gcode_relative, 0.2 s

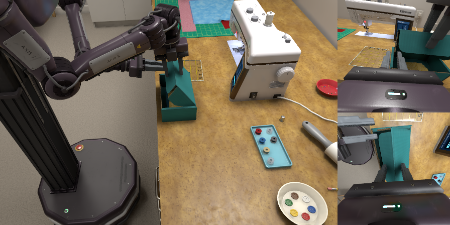R 465 -1 909, 9 0 -100, 100 1 9, 40. L 420 93 869, 98 1 -19, 1 -100 1, 18. Base. Camera 412 -746 1484, 3 69 -72, 100 -7 -3

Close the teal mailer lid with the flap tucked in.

T1 G91 G1 X-7.1 Y-0.2 Z-7.3 A0.1 B-6.1 C0.0 S34.8
T2 G91 G1 X-10.5 Y31.8 Z7.9 A-0.1 B0.0 C0.2 S34.2
